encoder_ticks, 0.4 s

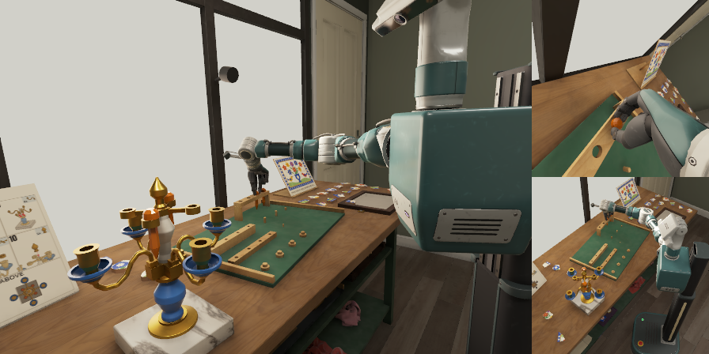R joints 71 66 -65 59 43 -90 86, 529 -645 100, 0 0 -100, -10 -100 0, 17, tips 16 31 124, 23 63 125, 6 63 125, -10 40 61, -21 40 56. Torso joints 633. Base. Camera 248 553 399, 19 -96 -19, -98 -18 -4
2852,2799,1309,2724,2532,1023,3028,17,16,31,124,23,63,125,6,63,125,-10,40,61,-21,40,56,633,0,0,2048

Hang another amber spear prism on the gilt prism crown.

2860,2799,1311,2726,2529,1014,3023,3,16,41,121,22,57,123,6,58,123,-10,40,58,-21,41,52,633,0,0,2048
